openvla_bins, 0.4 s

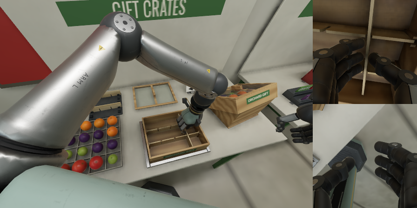R 489 103 440, 0 65 76, 89 34 -29, 30, tips 0 -24 144, 23 23 146, 0 23 146, -23 23 146. L 148 120 609, -12 65 75, 97 -10 24, 6, tips 0 14 144, 23 -9 147, 0 -9 146, -23 -9 147. Base. Camera 608, 0 -64 -77

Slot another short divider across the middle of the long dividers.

128 128 128 128 128 128 60 128 128 128 128 128 128 128 128 128 128 128 128 98 98 109 128 112 108 46 128 131 129 128 123 128 128 124 129 128 124 128 128 128 128
